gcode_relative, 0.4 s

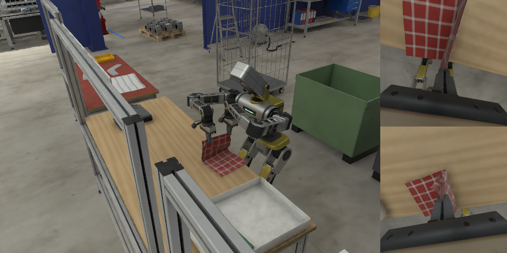R 418 -23 957, -4 2 -100, -6 -100 -2, 3. L 266 -13 958, 0 -4 -100, -5 -100 4, 3. Base. Camera 1315 1222 1977, -45 -73 -51, -83 55 -6

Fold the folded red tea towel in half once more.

T1 G91 G1 X-1.8 Y8.1 Z-3.7 A-1.1 B1.1 C2.7 S5.0
T2 G91 G1 X0.3 Y2.5 Z-1.6 A-0.6 B0.0 C2.3 S5.2
